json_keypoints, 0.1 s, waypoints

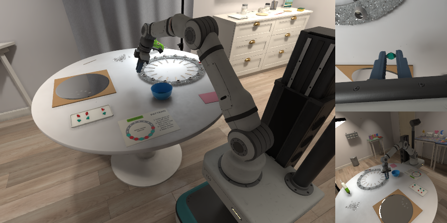R 204 -693 98, 31 -22 -93, 17 97 -17, 17. Base. Camera 497 261 557, -35 -70 -62, -89 46 -2
{"arm": {"points": [167.0, -666.9, 208.8, 200.9, -710.9, 100.9, 207.1, -675.2, 94.5]}, "base": [0.0, 0.0, 0.000]}

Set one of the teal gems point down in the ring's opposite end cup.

{"arm": {"points": [134.3, -686.3, 208.5, 169.1, -726.8, 99.7, 178.7, -694.6, 96.0]}, "base": [0.1, 0.0, 0.000]}
